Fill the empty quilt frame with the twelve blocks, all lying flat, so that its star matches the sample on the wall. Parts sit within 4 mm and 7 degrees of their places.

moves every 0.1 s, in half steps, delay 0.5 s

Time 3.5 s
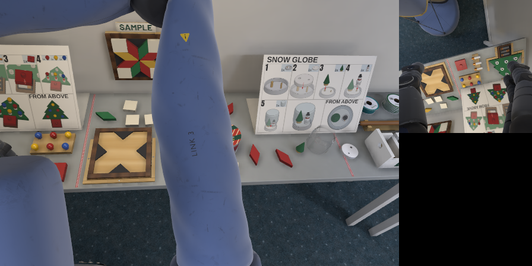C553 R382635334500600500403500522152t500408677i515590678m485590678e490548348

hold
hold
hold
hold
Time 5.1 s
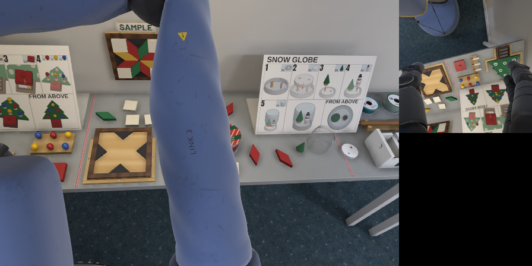C553 R383635334500600500402500522152t500408677i515590678m485590678e491548348

R555528540500474500500t500506500i500489500m500489500e558474483
R559530543500470500500t500506500i500488500m500488500e562494502
R562532545500468502500t500507500i500488500m500488500e562506514
R562534547500468502500t500508500i500488500m500488500e560510517
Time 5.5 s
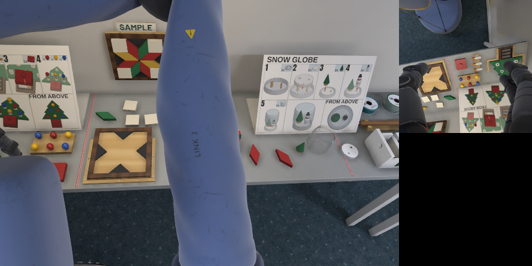C553 R389639339500600500401500511134t500421677i515577678m485577678e498541344

R564534547500468500500t500508500i500488500m500488500e556512514
R562534547500468500500t500508500i500488500m500488500e553512512
R562534547502468500500t500509500i500488496m500488496
R562534547502468500500t500509500i500488490m500488490
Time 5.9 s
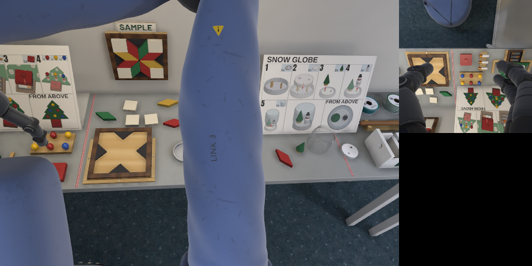C553 R402646349500600500401500488111t500429677i515563678m485563678e510538343

R562536547500468500500t500510500i500487483m500487483
R563534549500468500500t500509500i500489487m500489487e550524517
R563534549502466498500t500511493i500496493m500496493e548526517
R562534547502468498500t500512488i500497498m500497498e545520512
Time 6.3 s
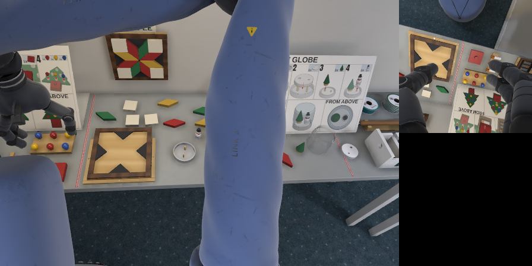C553 R414653358499600500405499467090t500438677i515550678m485550678e523540345

R562534545502468500500t500512484i500498499m500498499e544514506
R560534547502468500500t500510490i500499499m500499499e544514504
R562536547502468500500t500505501i500495499m500495499e539516503
R560534547500468500500t500496504i500499500m500499500e539514503
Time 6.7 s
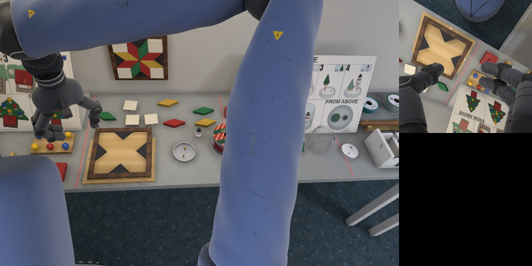C553 R428661369499600499416499445061t500450676i515533661m485533661e534545348

R560534547502468500500t500500497
R563534549502468500500t500504495i500497499m500497499
R562536547502466498500t500503495i500501500m500501500
R562534547502466498500t500501498i500499499m500499499
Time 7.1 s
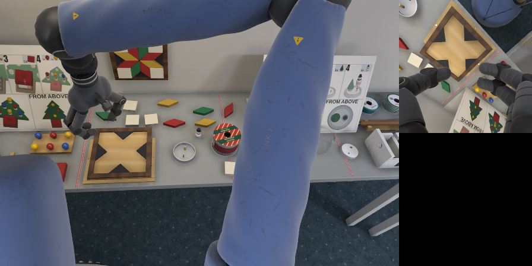C553 R444670381500600500435500424043t500466662i515531660m485531660e544548349

R560534547502468500500t500501500i500502501m500502501e529514501
R563534549502468500500t500501500e529514501
R562534547502468500500e527516503
R560534545502468500500i500501500m500501500e524518506
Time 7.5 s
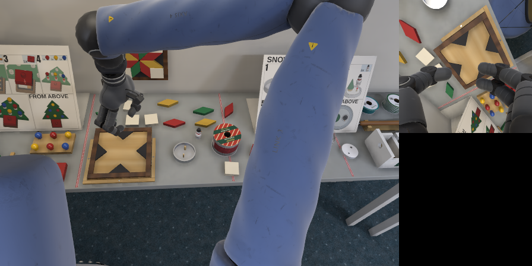C553 R456677390499600500453499412040t500466660i515529659m485529659e552551350

R558534546502470500500e522518506
R553534541500472500500e518518507
R546532536500476500500
R539528531502480500500
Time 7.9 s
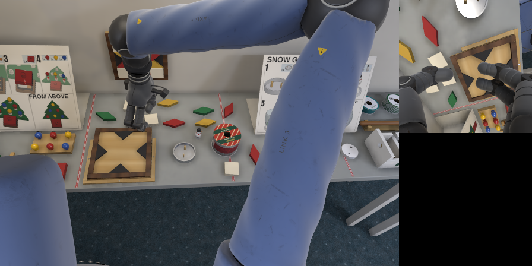C553 R470685401500600500476500403040t500467659i515530660m485530660e558554350

R531524524502482500500
R522518518502488500500
R514514511502492498500
R505508503
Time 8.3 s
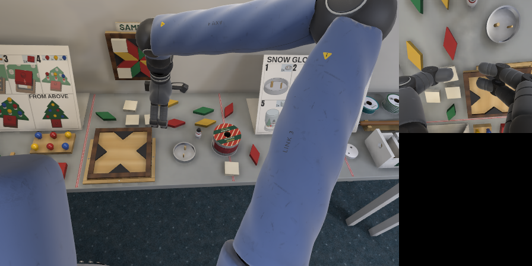C553 R483693410499600499498499400041t500468659i515531660m485531660e562558351

hold
R498498498
hold
hold
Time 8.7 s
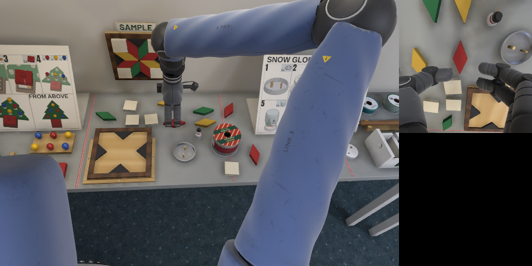C553 R490698415499600500510500400041t500468659i515531660m485531660e564560352

hold
R497496496
R495496497
hold
hold
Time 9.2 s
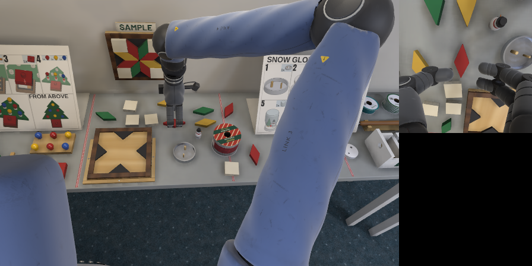C553 R490699416500600500511500401041t500468659i515531660m485531660e563560352

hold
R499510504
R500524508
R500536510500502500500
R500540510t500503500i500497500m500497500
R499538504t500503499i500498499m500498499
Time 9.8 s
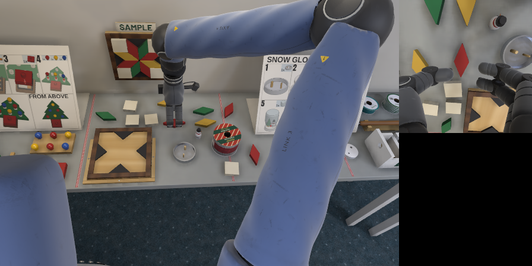C553 R490699416500600500511500401041t500468659i515531660m485531660e563560352

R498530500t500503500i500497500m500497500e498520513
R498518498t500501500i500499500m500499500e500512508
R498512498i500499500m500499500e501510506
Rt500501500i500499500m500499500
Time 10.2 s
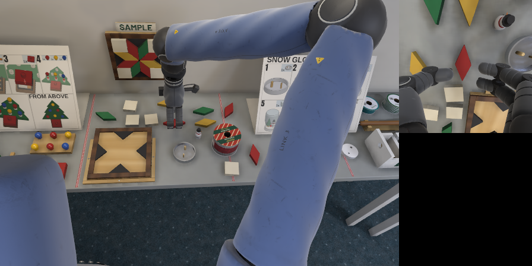C553 R490705418500600500510500401041t500468659i515531660m485531660e563565356

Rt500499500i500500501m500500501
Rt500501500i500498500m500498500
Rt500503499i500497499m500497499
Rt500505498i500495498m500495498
